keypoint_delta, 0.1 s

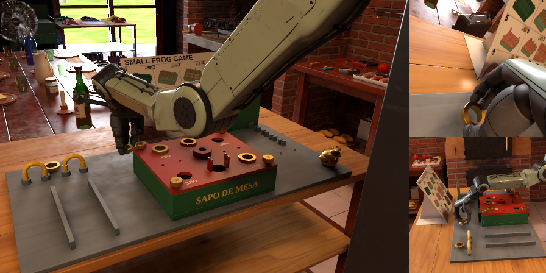R -225 469 1009, 0 100 0, 18 0 98, 37, tips 19 27 149, 31 84 150, 8 84 150, -13 48 73. Base. Camera 522, 1 39 92, 100 -3 0

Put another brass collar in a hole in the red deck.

R513461499503500514497500484t501518496i499492499m500490497r500501498 B500500500
